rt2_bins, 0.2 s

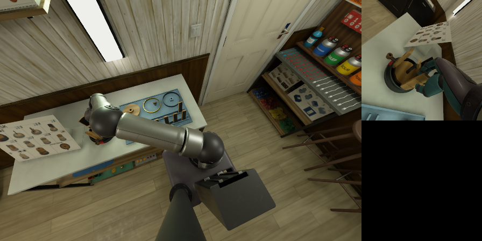R 526 531 181, 12 2 -99, 12 99 3, 23, tips 15 28 124, 24 66 125, 7 66 126, -10 40 66, -21 39 60. Base. Camera 0 136 918, 41 -15 -90, -35 -94 0

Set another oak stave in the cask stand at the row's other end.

0 131 130 131 123 137 123 194 128 128 128 128 128 128 128 128 128 128 128 128 128 128 128 128 128 128
